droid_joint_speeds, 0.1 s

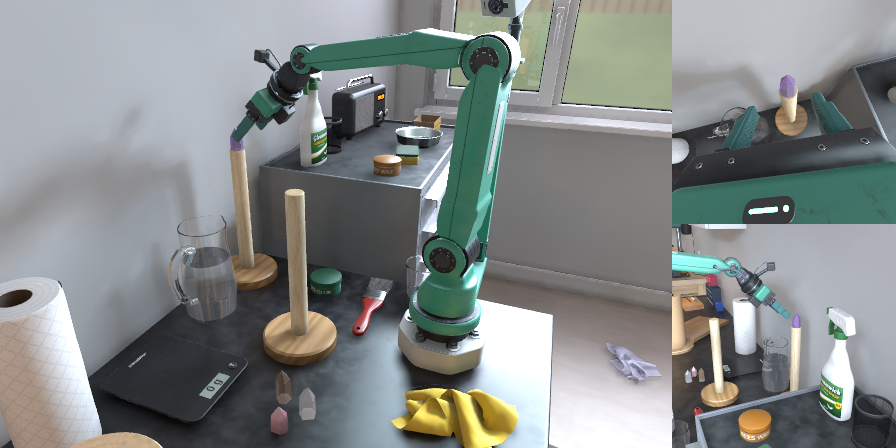R joints 9 -10 108 36 -6, 463 -71 1136, 71 -11 -70, -7 -99 8, 76. Camera -115 823 1398, 35 -84 -42, -92 -39 0

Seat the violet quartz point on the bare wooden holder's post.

[0.01, 0.17, -0.04, -0.17, 0.08, 0.31]
